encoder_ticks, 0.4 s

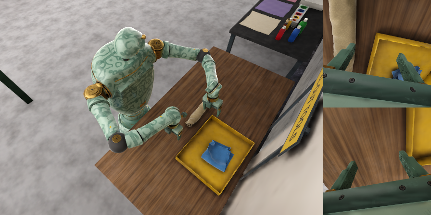R joints 101 24 -93 101 -123 105 -47, 476 -70 115, -1 0 -100, 100 1 -1, 88. L joints 88 41 -77 94 109 -109 -5, 568 216 105, 14 -1 -99, 99 -2 14, 88. Torso joints 263. Base. Camera 769 -436 1106, -39 39 -83, 76 65 -5
3198,2324,985,3200,645,3243,1514,88,3044,2515,1177,3120,3291,809,1995,88,263,0,0,2048

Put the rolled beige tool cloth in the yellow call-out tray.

3172,2073,978,2960,644,3220,1537,88,3002,2712,1191,3198,3368,798,1899,88,263,0,0,2048
